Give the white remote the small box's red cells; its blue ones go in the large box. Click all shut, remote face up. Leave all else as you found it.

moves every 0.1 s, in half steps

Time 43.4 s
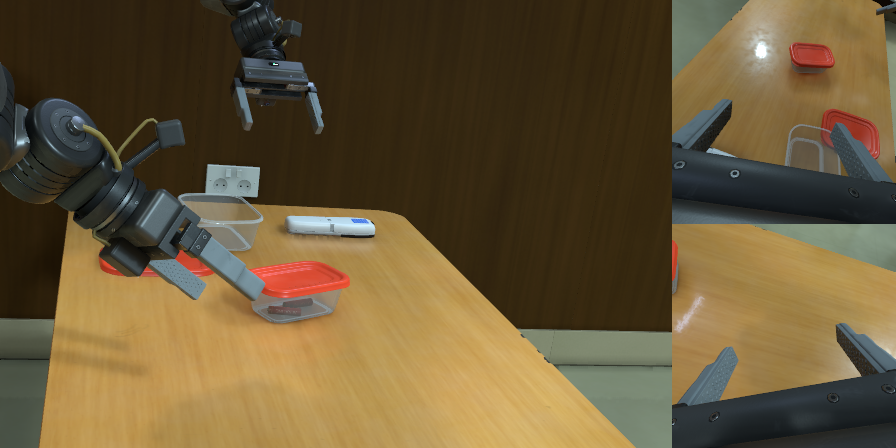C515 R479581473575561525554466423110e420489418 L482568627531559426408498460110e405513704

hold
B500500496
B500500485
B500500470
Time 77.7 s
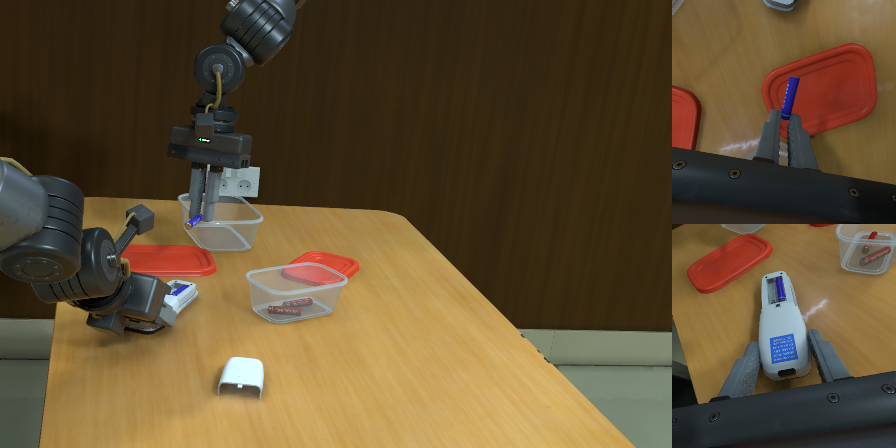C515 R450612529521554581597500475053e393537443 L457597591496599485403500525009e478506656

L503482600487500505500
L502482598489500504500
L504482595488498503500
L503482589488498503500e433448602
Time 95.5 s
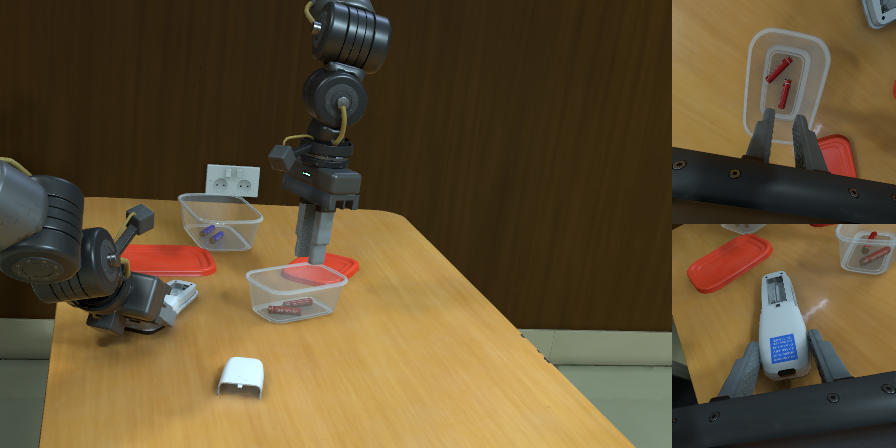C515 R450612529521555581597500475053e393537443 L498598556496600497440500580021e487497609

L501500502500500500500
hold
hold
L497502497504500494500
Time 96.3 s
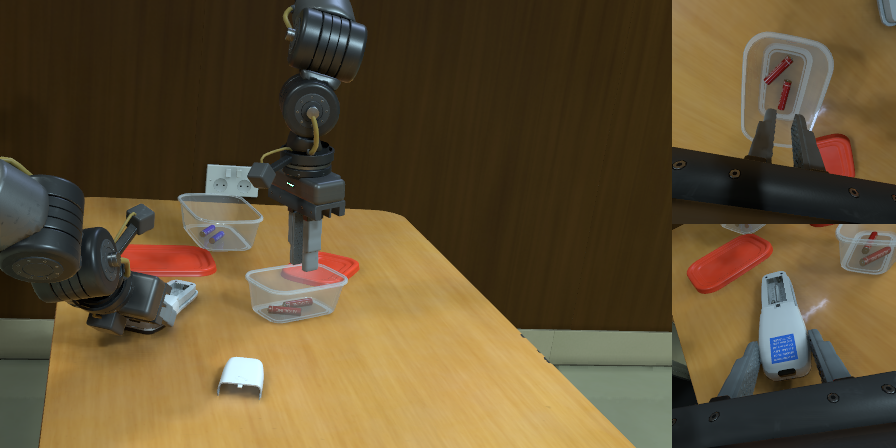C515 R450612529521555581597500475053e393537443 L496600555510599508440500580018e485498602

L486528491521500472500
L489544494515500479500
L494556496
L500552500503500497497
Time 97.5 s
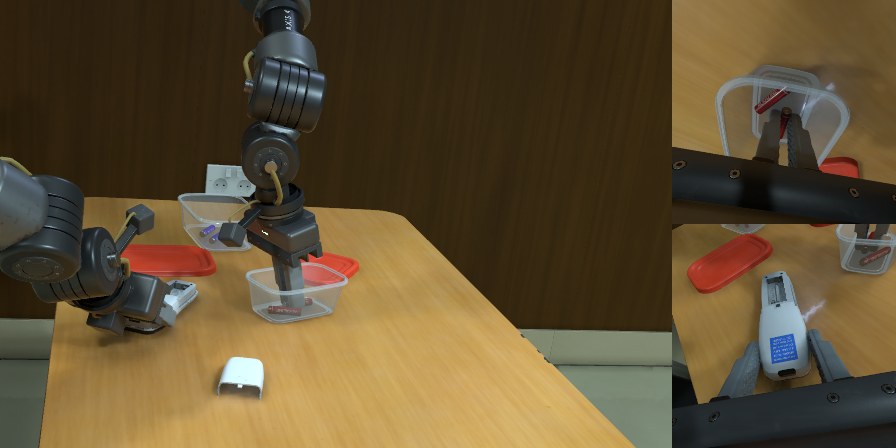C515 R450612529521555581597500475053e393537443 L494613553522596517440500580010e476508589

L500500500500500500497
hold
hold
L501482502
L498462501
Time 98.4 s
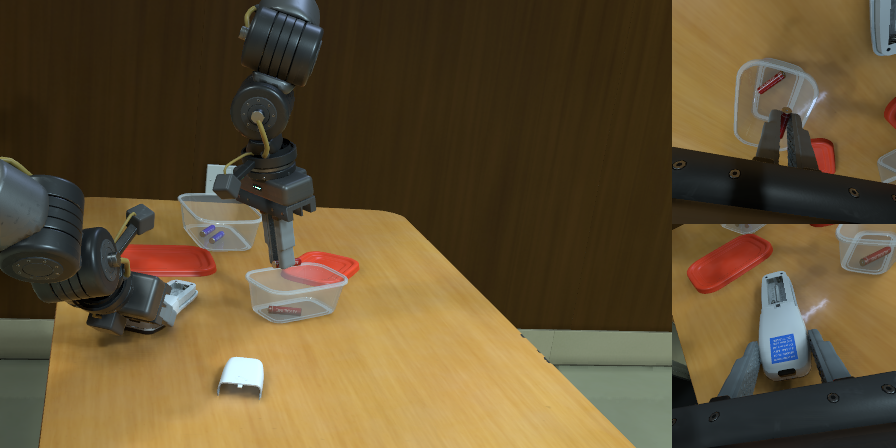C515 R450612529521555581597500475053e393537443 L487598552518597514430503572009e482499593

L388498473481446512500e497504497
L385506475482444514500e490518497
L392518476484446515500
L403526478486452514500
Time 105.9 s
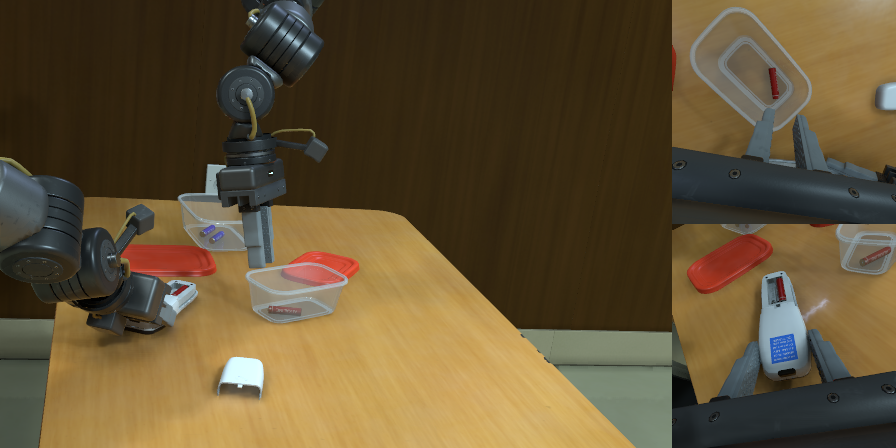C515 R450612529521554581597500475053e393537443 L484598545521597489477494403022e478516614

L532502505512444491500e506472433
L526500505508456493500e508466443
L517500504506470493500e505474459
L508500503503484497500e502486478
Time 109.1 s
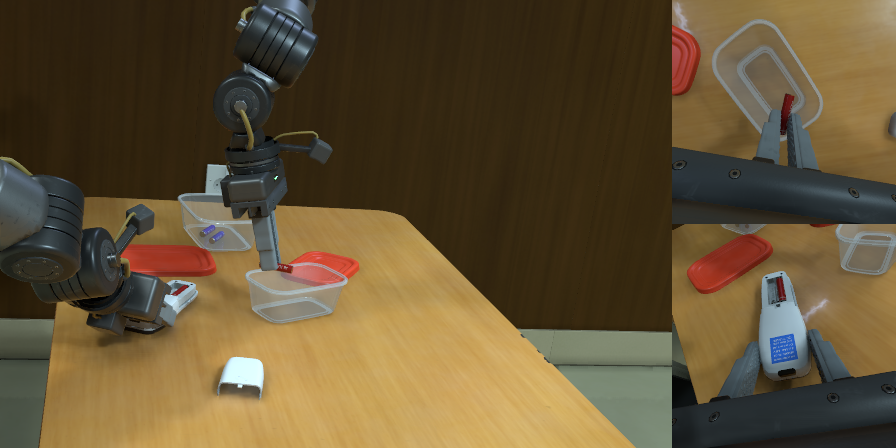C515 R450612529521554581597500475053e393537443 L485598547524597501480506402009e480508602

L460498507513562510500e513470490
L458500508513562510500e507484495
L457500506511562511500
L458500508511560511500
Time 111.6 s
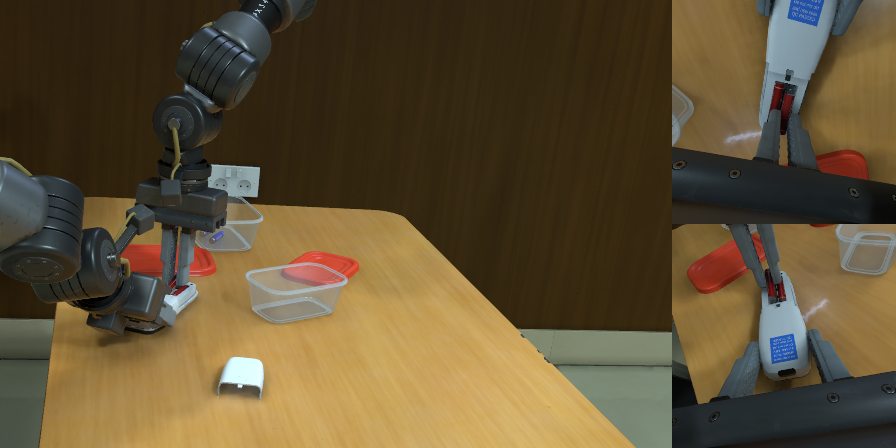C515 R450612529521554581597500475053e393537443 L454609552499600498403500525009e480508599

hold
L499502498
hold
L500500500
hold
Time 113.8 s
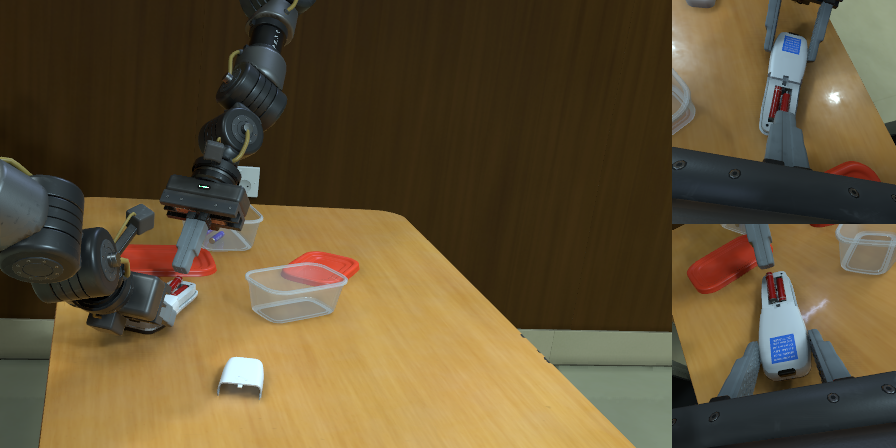C515 R450612529521554581597500475053e393537443 L455606554482571432403500525000e473517651

L497510486
L496510489
L496514495
L497516499
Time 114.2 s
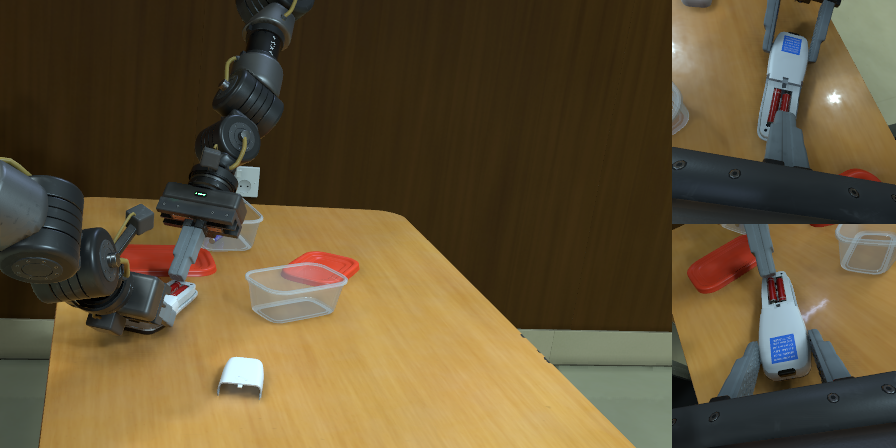C515 R450612529521554581597500475053e393537443 L454608552482571432403500525000e472519649

hold
L502504499
hold
hold
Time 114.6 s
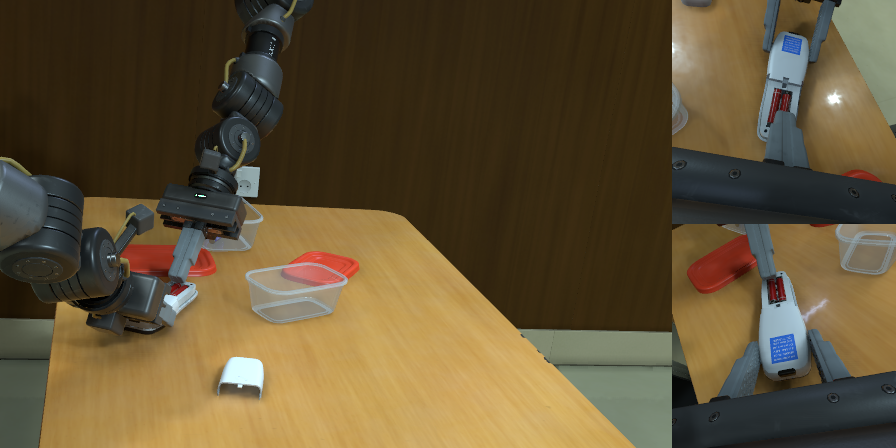C515 R450612529521554581597500475053e393537443 L454608552482571431403501525000e472519649

hold
L500504500
hold
hold
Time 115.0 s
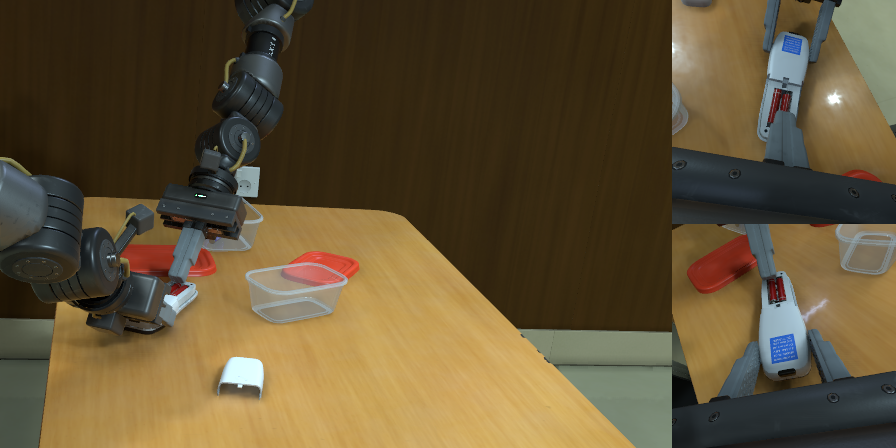C515 R450612529521554581597500475053e393537443 L454608552482570431403501525000e472519649

hold
hold
hold
hold
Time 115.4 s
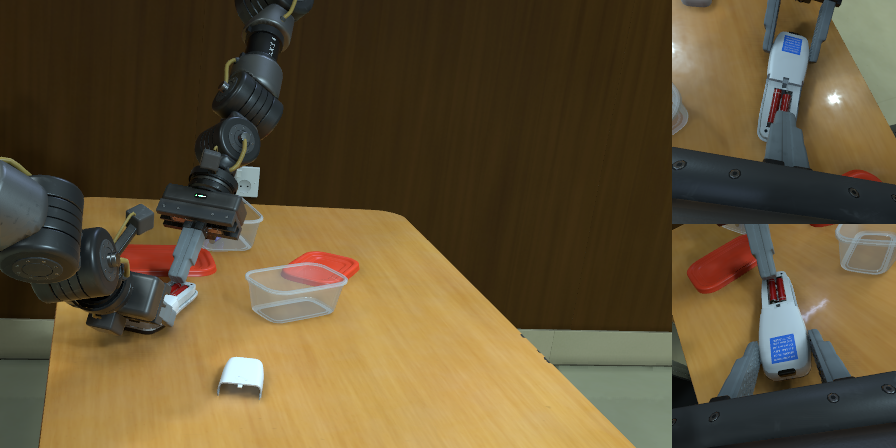C515 R450612529521554581597500475053e393537443 L454608552482570431403501525000e472519649

hold
hold
hold
hold
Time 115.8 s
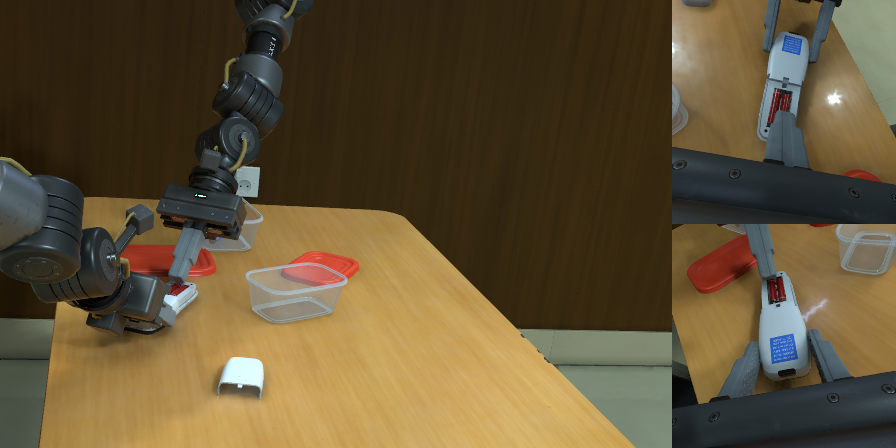C515 R450612529521554581597500475053e393537443 L454608552482570431403501525000e472519649

hold
hold
hold
hold
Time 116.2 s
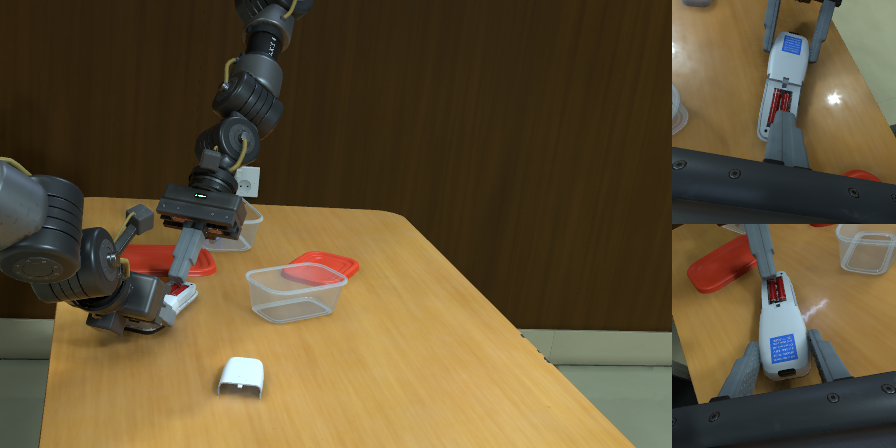C515 R450612529521554581597500475053e393537443 L454608552482570431403501525000e472519649

hold
hold
hold
hold
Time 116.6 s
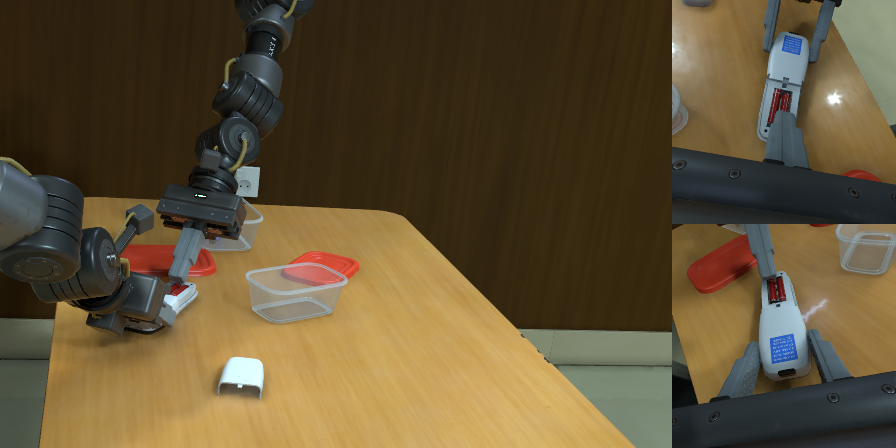C515 R450612529521554581597500475053e393537443 L454608552482570431403501525000e472519649

hold
L503488497
L508474488501498502519e515482494
L524474458498494501500
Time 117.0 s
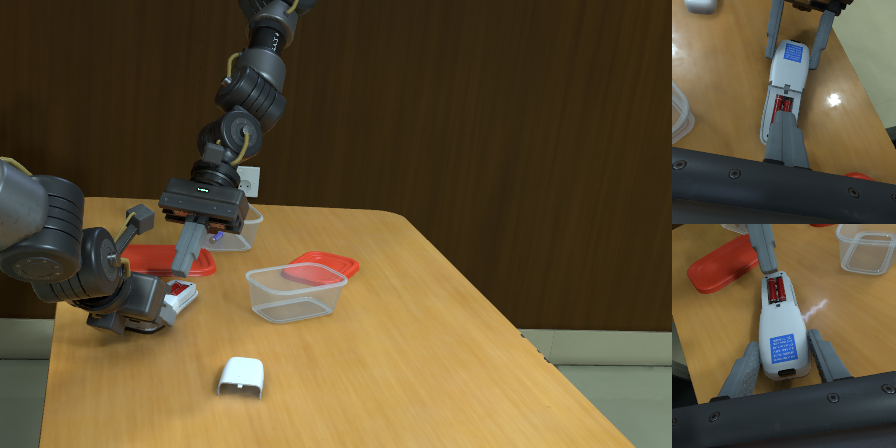C515 R450612529521554581597500475053e393537443 L456605550483570431403500524000e473518649

L536484429498490501538
L548494410497486499500
L552498404497486499534
L553500401496486500500
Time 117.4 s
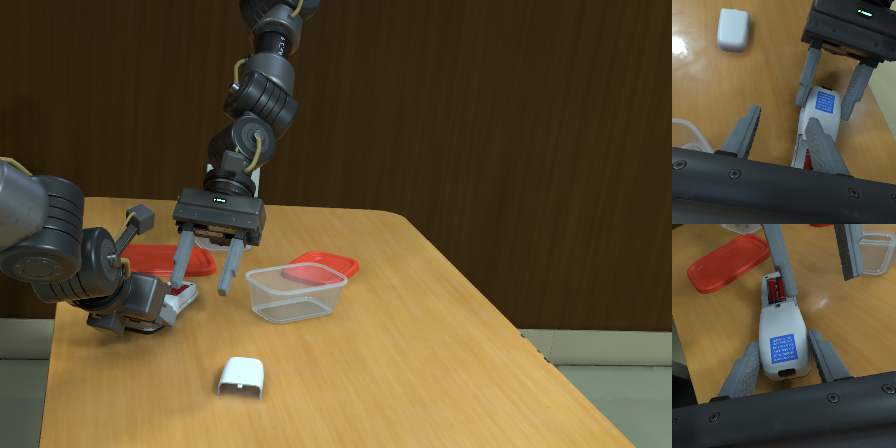C515 R450612529521554581597500475053e393537443 L465604532489569428401500516056e475520636

L554500403496486500517
L554500403496486500500
L553498401496486500500
L549500407496486500500
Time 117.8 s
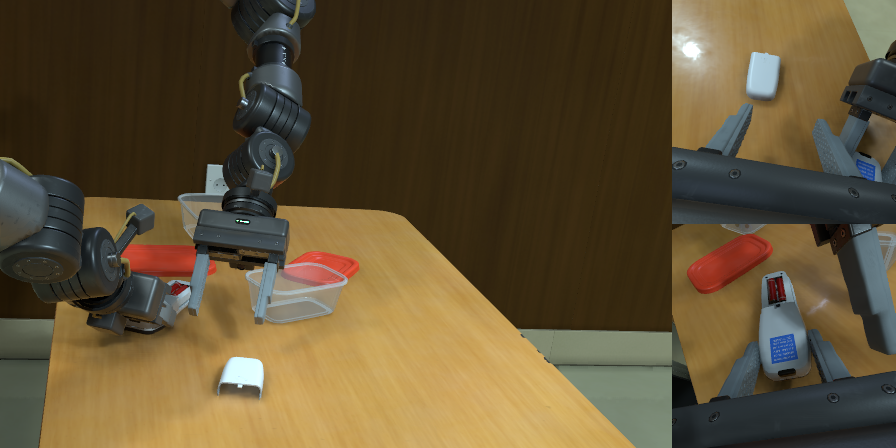C515 R450612529521554581597500475053e393537443 L476604512496566425400500506068e474522618

L546500415496486500500
L535500437496490500500
L524500458498494501503
L512502480498496501500
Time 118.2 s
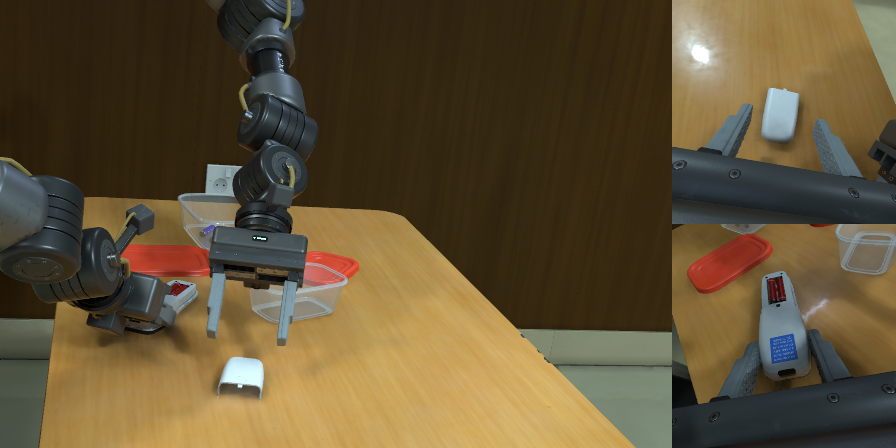C515 R450612529521554581597500475053e393537443 L483604500500565424400500500070e471523604

hold
hold
hold
hold
hold
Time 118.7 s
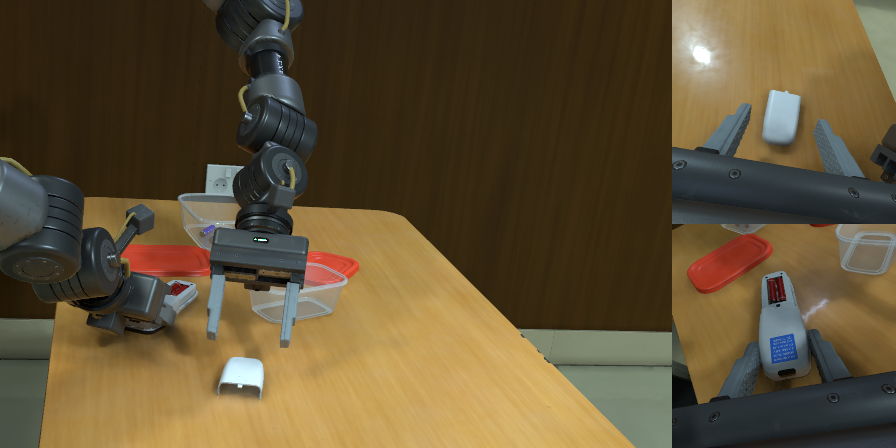C515 R450612529521554581597500475053e393537443 L483604499500564423400500499071e470524604

L500508494
L499520487
L498530479
L499532475
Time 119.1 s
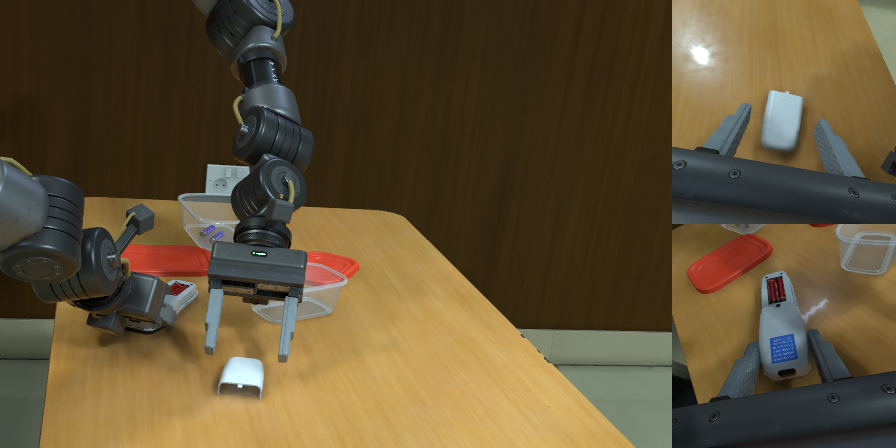C515 R450612529521554581597500475053e393537443 L483608496500564423400500499071e467525599

L499528475502498499500
L500520478
hold
hold
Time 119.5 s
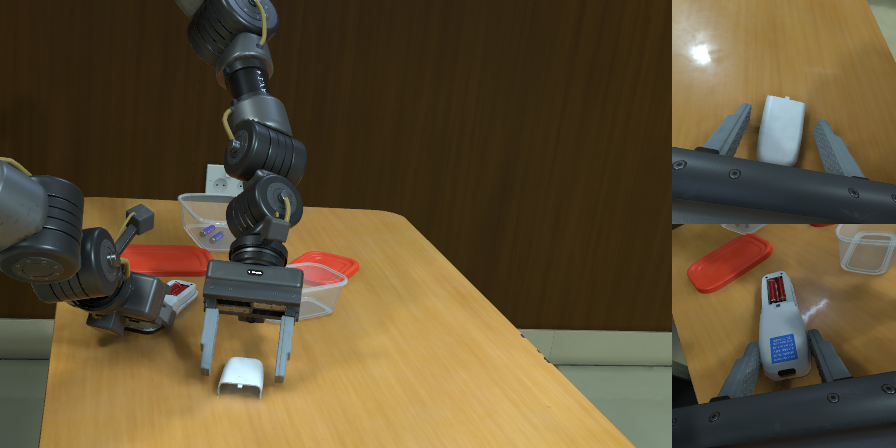C515 R450612529521554581597500475053e393537443 L483612493501565424400500499071e462527591

L501502502
L500500500500500500460
L500500500500500500460
L500500500500500500460
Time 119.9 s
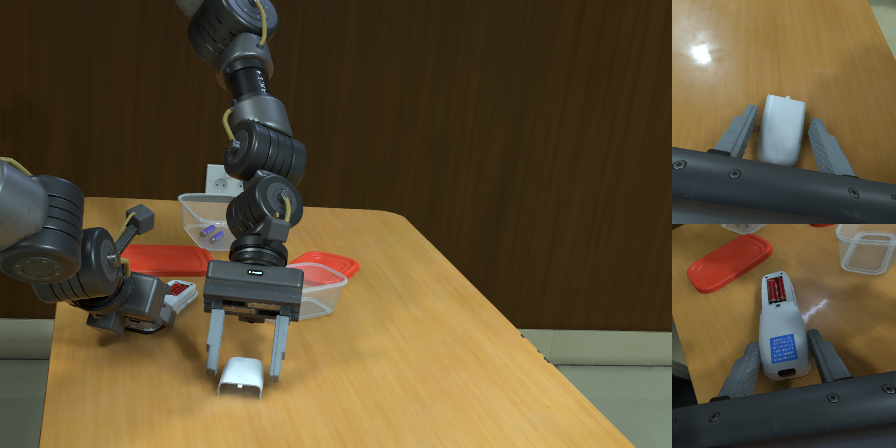C515 R450612529521554581597500475053e393537443 L483612493501565424400500499051e462527591

L500500500500500500460
L500500500500500500460
L500500500500500500490
L500500500500500500490
L500500500500500500490
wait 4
L499484503
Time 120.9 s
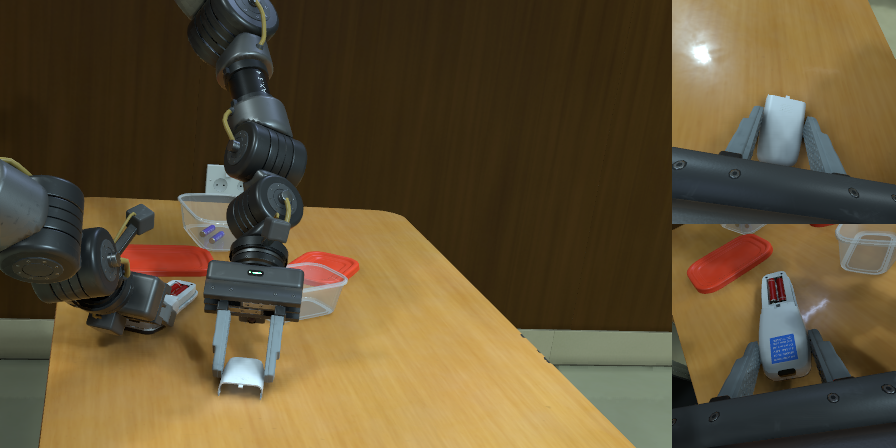C515 R450612529521554581597500475053e393537443 L483612493501565424400500499045e462527591

L497468508
L487460531500504500500
L473462556500508500500
L462466578500512500500
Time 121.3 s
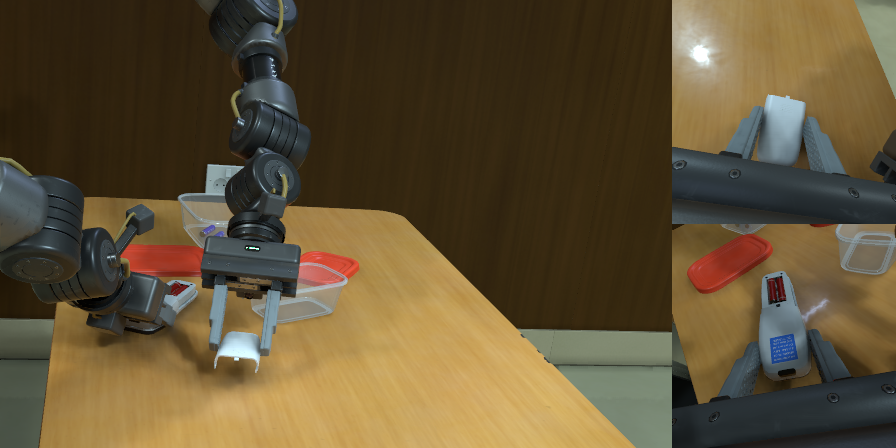C515 R450612529521554581597500475053e393537443 L480605499500565424400500501045e470524603

L457472586500514500500
L455482591501514502500
L454490589501514502500
L455498591500514500500
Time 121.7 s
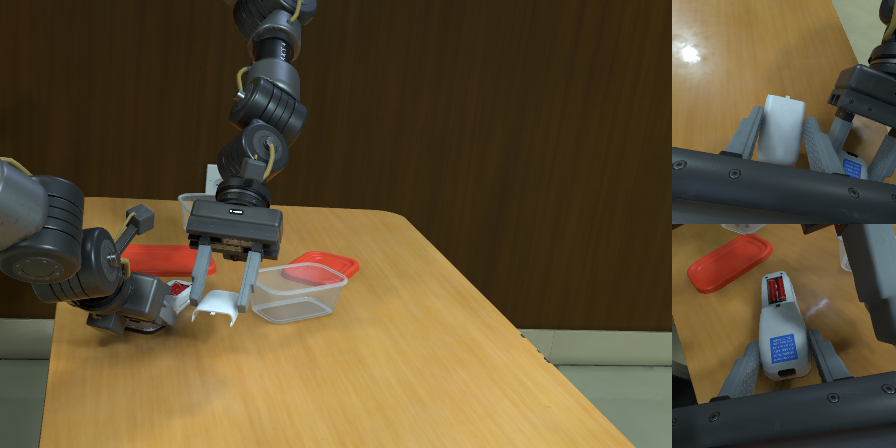C515 R450612529521554581597500475053e393537443 L471601517493566425400500510045e475521622

L453502594498512501500
L453506594498512501500
L453510592499514503500
L457512586501514502500
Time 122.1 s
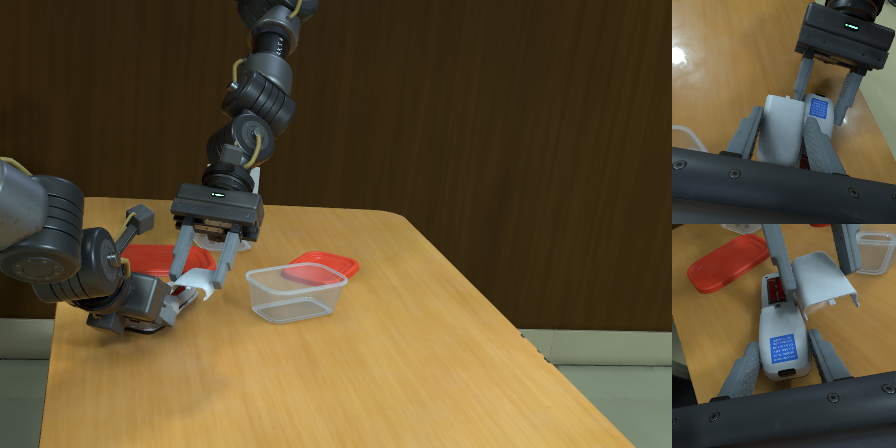C515 R450612529521554581597500475053e393537443 L462602536486565425402500519045e474520640

L461514576500510500500
L471512557498508501500
L481510538498506501500e496494523
L490504519e501494508
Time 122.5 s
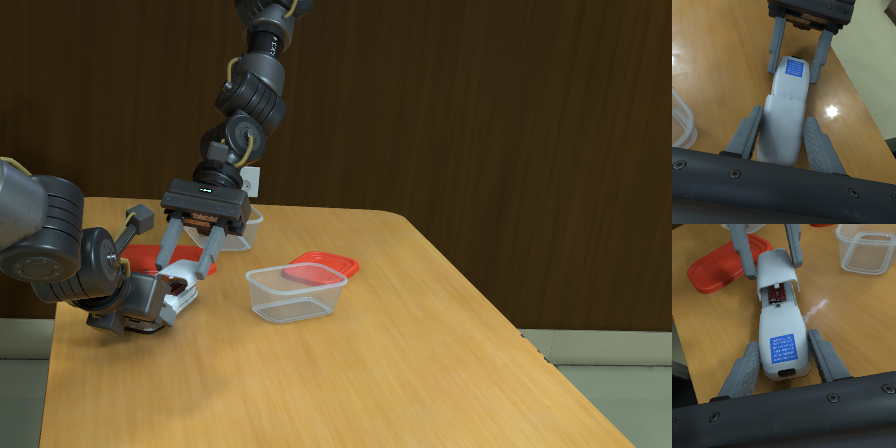C515 R450612529521554581597500475053e393537443 L456604549481565426403500525045e472519649

L498502505e501496502
hold
hold
L496506491
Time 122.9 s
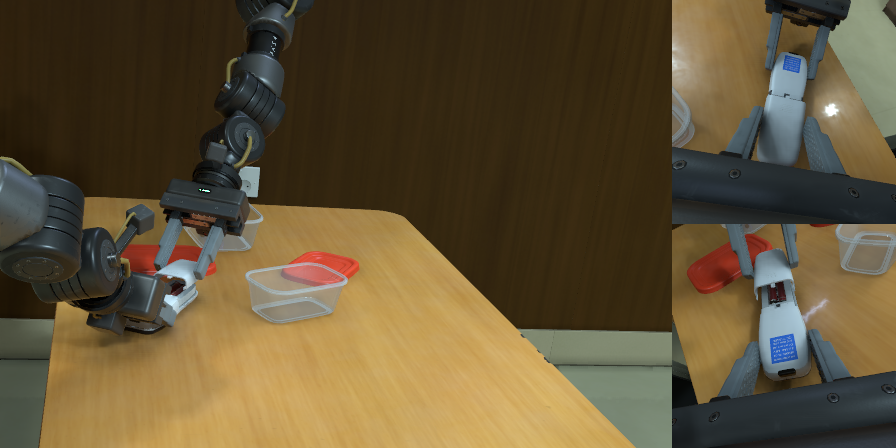C515 R450612529521554581597500475053e393537443 L455605549481565426403500525045e472519649

L495512483
L495516483
L498518490
L499518498
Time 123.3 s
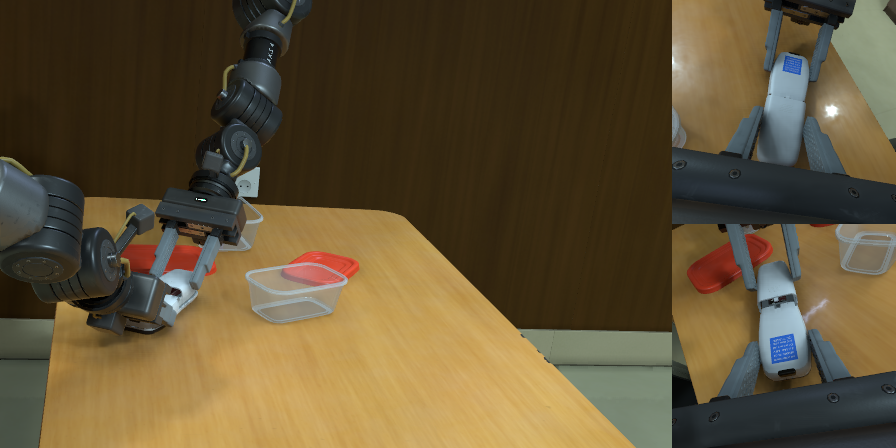C515 R450612529521554581597500475053e393537443 L454608546481565426403500525045e471521646

L500518500
L500518500
L501518502
L499518503
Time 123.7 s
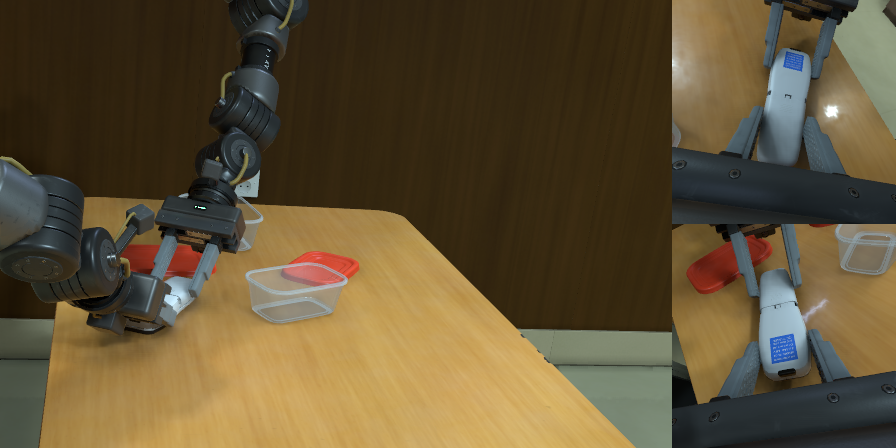C515 R450612529521554581597500475053e393537443 L454610546481563425403500525045e470523645

hold
L500510500
L500504500504500500500
L500498500
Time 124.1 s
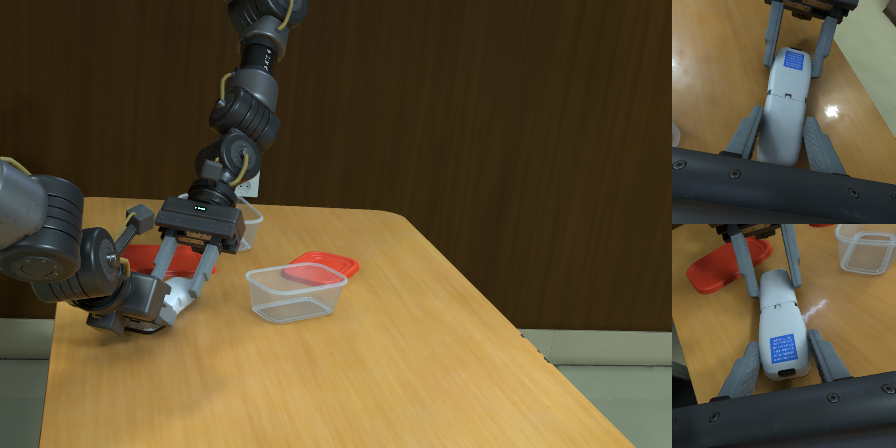C515 R450612529521554581597500475053e393537443 L454610546481564425403500525045e470523645

L500492500
hold
L500494500
hold
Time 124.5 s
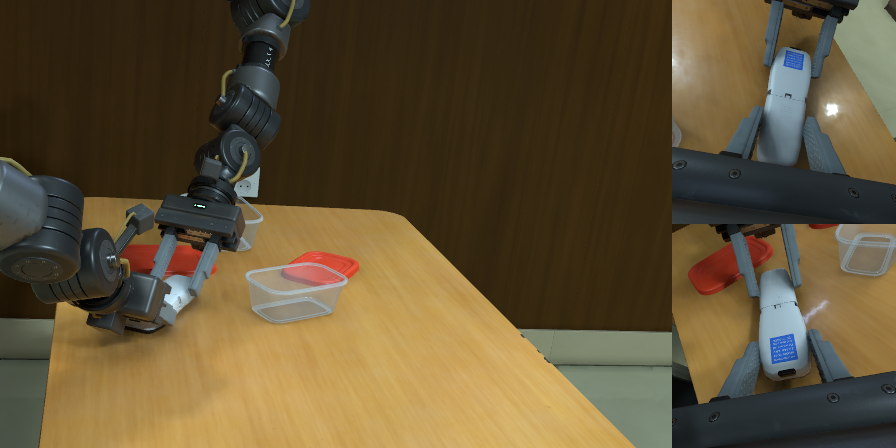C515 R450612529521554582597500475053e393537443 L454609546481565426403500525045e471522645

hold
L500496500500500500534
hold
hold
hold
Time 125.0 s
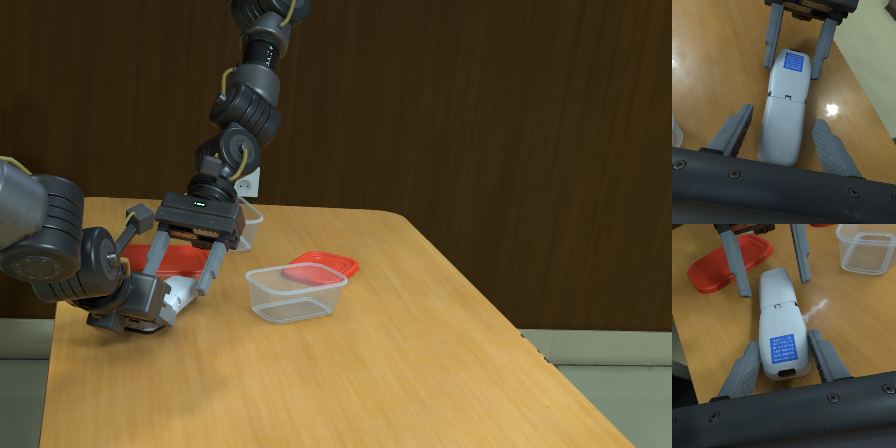C515 R450612529521555581597500475053e393537443 L454609546481565427403500525074e471522645

hold
hold
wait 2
L503494507
L506484519
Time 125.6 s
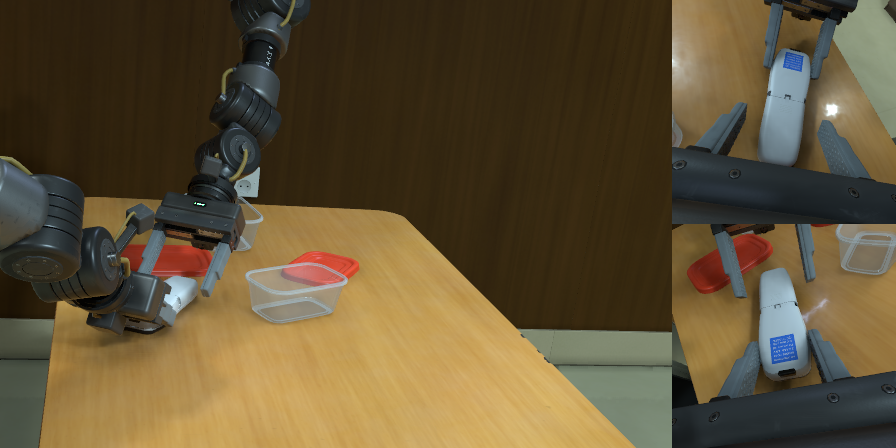C515 R450612529521555581597500475053e393537443 L454608547481565426403500525079e471522646

R500490500501502502500 L508464531494500502500
R500474500504504505500 L509438539488500503500
R501456502508510514500 L507412529474500506500
R501448502516518530500 L500394506459502510500
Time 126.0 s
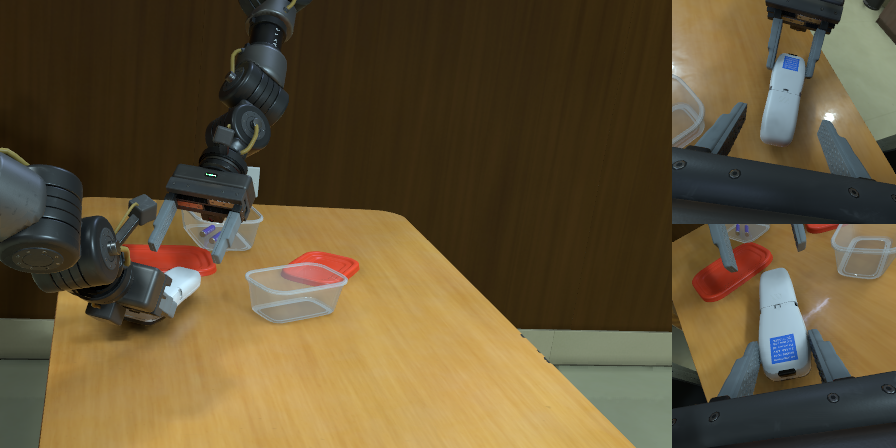C515 R450609529521554581596503473053e392536441 L456599553481561423403500525079e471515657

R500450500523526542500 L494388491449502514500
R499458498526530550500 L497386486448500514500
R500464500527532552500 L497404488455500511500
R500470500525530552500 L497430493467500509500
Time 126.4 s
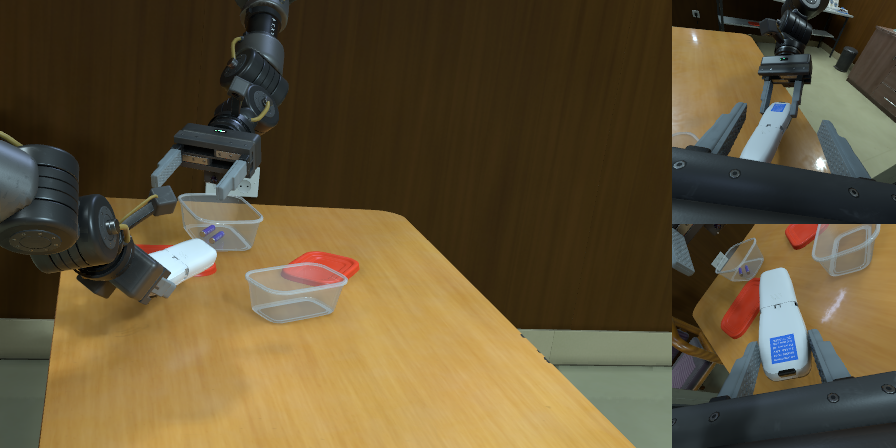C515 R450598529522547586580542457053e388535439 L456574552476527407403500525079e467514666

R500472500527530552500 L498458494481500506500
R500474500528528554500 L499482498
R497474499529528555500 L499494498496500501500
R500474500527526556500
